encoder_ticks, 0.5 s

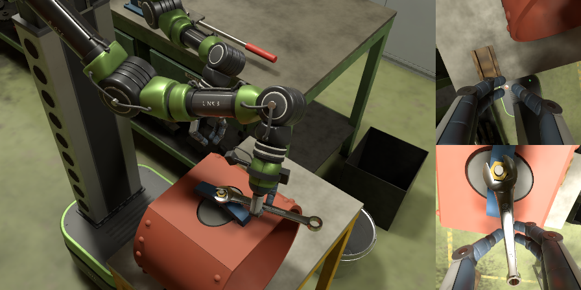R joints -16 38 71 -39 -104 -103, 675 -116 360, -1 4 -100, -30 95 4, 14, tips 0 -15 144, 12 16 146, -12 16 146. L joints -16 -13 114 41 -94 87, 378 57 220, 16 -6 -98, -37 -93 0, 9, tips 0 14 145, 12 -13 147, -12 -13 147. Torso joints 742. Base. Camera 980 -626 1169, -44 52 -73, 76 65 1
1869,2481,2853,1606,869,874,14,0,-15,144,12,16,146,-12,16,146,1861,1904,3345,2511,977,3037,9,0,14,145,12,-13,147,-12,-13,147,742,0,0,2048

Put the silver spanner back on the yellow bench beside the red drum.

1859,2500,2825,1609,894,860,0,0,8,132,12,-7,135,-12,-8,135,1861,1903,3346,2511,977,3037,9,0,14,146,12,-12,146,-12,-13,147,742,0,0,2048
